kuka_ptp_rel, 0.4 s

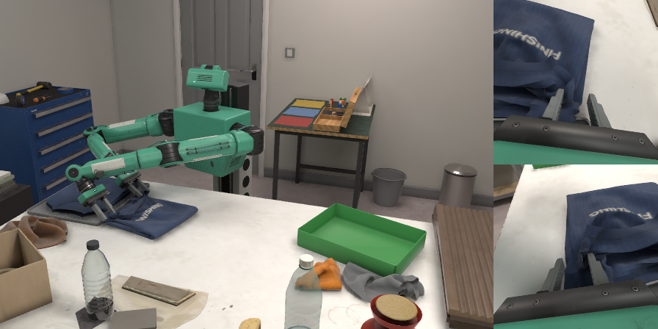R joints 69 56 -81 122 -64 46 -52, 446 -77 843, -13 82 -56, 99 16 0, 42. L joints 92 -23 -117 25 -90 115 -39, 682 -30 845, -12 67 -73, 99 16 -1, 42. Torso joints 495. Base. Camera 1735 1343 1687, -78 -52 -35, -56 83 2

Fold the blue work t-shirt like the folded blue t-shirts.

R: PTP_REL {A1 3.75, A2 -0.39, A3 -0.90, A4 0.98, A5 -2.74, A6 2.70, A7 5.41}
L: PTP_REL {A1 1.92, A2 2.15, A3 2.03, A4 3.95, A5 1.39, A6 -0.93, A7 2.15}
